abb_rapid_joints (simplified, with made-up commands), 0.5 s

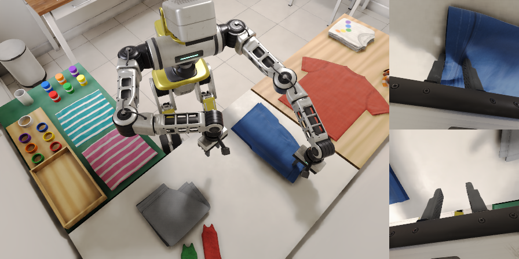R joints 92 17 -90 91 -88 90 -129, 440 -20 133, 0 0 -100, 39 -92 0, 44. L joints 84 22 -113 23 114 -81 -64, 588 323 15, -11 -5 -99, -89 -44 12, 33. Torso joints 334. Base. Camera 862 -205 1061, -49 14 -86, 32 95 -3
T_ROB_R: MoveAbsJ [92.0,17.3,-90.0,91.0,-88.0,90.4,-129.4], v10, fine, tool0;
T_ROB_R: g_MoveTo 43.9;
T_ROB_L: MoveAbsJ [83.9,21.6,-113.3,23.3,114.3,-81.2,-64.1], v10, fine, tool0;
T_ROB_L: g_MoveTo 33.3;
Set_torso [333.7];
Set_base [0.0,0.0,0.0];

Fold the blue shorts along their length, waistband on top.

T_ROB_R: MoveAbsJ [92.0,17.2,-90.0,90.8,-88.0,90.4,-129.4], v10, fine, tool0;
T_ROB_L: MoveAbsJ [82.5,19.5,-112.6,18.7,115.1,-84.3,-66.3], v40, fine, tool0;
T_ROB_L: g_MoveTo 21.1;
Set_base [-0.1,0.0,0.0];
